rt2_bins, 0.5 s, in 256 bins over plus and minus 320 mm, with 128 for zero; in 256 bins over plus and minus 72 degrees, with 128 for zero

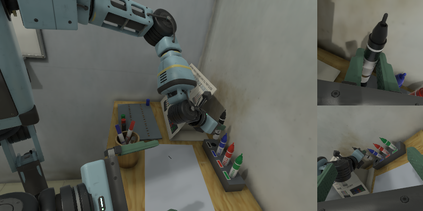R 420 333 244, 7 99 -10, 75 -12 -65, 110. L 290 733 139, 20 89 -42, 98 -21 1, 20. Base. Camera 563 194 503, -68 55 -49, 58 81 11

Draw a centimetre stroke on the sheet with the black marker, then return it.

0 128 128 128 128 128 128 0 128 128 120 128 129 128 214 128 128 128
